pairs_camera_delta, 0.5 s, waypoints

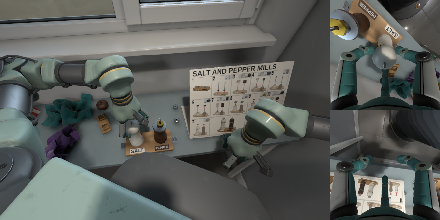R 240 164 533, 0 61 79, -97 -17 14, 63, tips 0 -40 147, 34 20 147, -34 20 146. L -122 61 553, 1 63 78, -23 76 -61, 55, tips 0 35 146, 31 -18 147, -32 -17 147. Base. Head 21 52. Camera 610, 0 -61 -79

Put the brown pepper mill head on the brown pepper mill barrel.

R: position x=+0 y=+0 z=+0 thumb thumb_x=+0 thumb_y=-1 thumb_z=+0 index index_x=+0 index_y=+0 index_z=+0 middle middle_x=+0 middle_y=+0 middle_z=+0 | L: position x=-49 y=-58 z=+6 rotation rx=+3.9 ry=+0.4 rz=+1.8 grip=+16 thumb thumb_x=+0 thumb_y=+8 thumb_z=+0 index index_x=+7 index_y=-4 index_z=+0 middle middle_x=-6 middle_y=-4 middle_z=+0 | base forward=+0 left=+0 turn_left=+0.0
